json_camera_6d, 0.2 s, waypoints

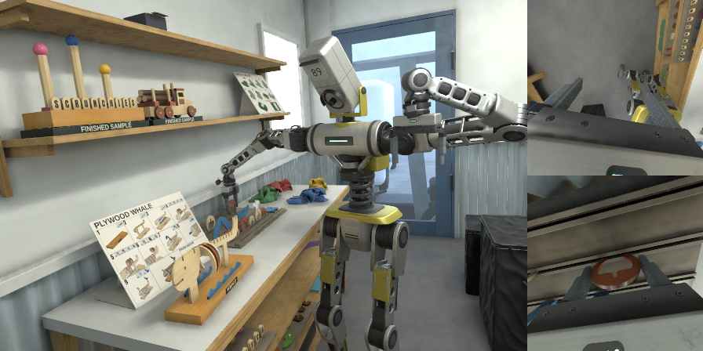R -170 169 1895, 9 98 18, 40 -20 89, 81. L 414 -42 949, 9 98 18, -72 -6 69, 110. Base. Camera 553, -9 -98 -18
{"right": {"position": [-0.170, 0.169, 1.895], "rotation": [-0.913, 0.007, 0.408, 0.398, -0.204, 0.894], "gripper": 0.081}, "left": {"position": [0.414, -0.042, 0.949], "rotation": [-0.691, 0.188, -0.698, -0.718, -0.061, 0.694], "gripper": 0.110}, "base": [0.000, 0.000, 0.000]}

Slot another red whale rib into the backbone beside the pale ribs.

{"right": {"position": [-0.172, 0.152, 1.857], "rotation": [-0.940, 0.021, 0.341, 0.330, -0.203, 0.922], "gripper": 0.071}, "left": {"position": [0.414, -0.042, 0.949], "rotation": [-0.691, 0.188, -0.698, -0.718, -0.061, 0.694], "gripper": 0.110}, "base": [0.000, 0.000, 0.000]}
